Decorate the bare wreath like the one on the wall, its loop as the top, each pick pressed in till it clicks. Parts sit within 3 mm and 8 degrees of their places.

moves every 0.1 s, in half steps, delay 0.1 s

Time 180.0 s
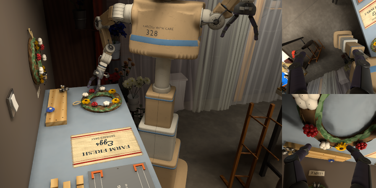C527 R414696640459587471557500418098t500443646i500557647e427592693 L614570536500600500403500525126t500575646i500426647e638503586

R394498541502520501500e413454418
R396496542502520501500e434460426
R397496543500520500500e449466432
R400496542500520500500e464478443
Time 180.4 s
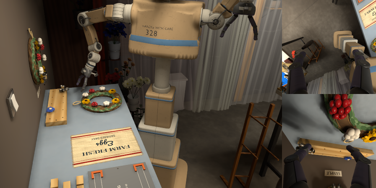C527 R391696648455586477545500411098t500443646i500557647e407582675 L613570536500600500403500525126t500575646i500426647e638503586

R398496541500520500500e476488457
R403498542502520501500e485496469
R420504535502518501500e494508483
R437514526502514501500
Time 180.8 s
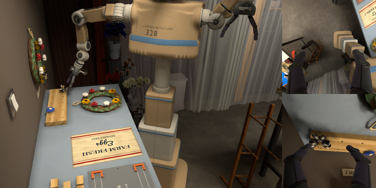C527 R369696657453587483532499405098t500443646i500557647e401579665 L613570536500600500403500525126t500575646i500426647e638503586

R462528518
R485534510
R500524504
R504508500500500500500
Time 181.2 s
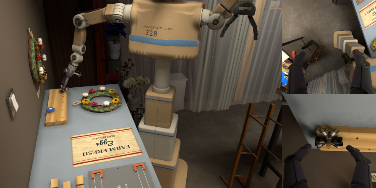C527 R359702661452587487527500404098t500443646i500557647e404585668 L613570536500600500403500525126t500575646i500426647e638504586

hold
hold
hold
hold
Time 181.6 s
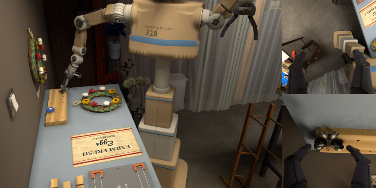C527 R359703661452587487527500404098t500443646i500557647e404587668 L613570536500600500403500525126t500575646i500426647e638504586

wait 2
R503494502
R505494503
hold
R504496500
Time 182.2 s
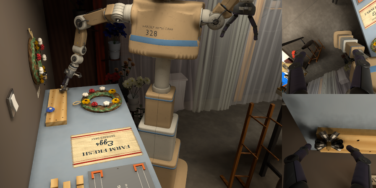C527 R360703661452587487527500404098t500443646i500557647e404587668 L613570536500600500403500525126t500575646i500426647e638504586

hold
hold
R502506501t500514500i500490500
R501514503t500515500i500488500
R502510504i500489500
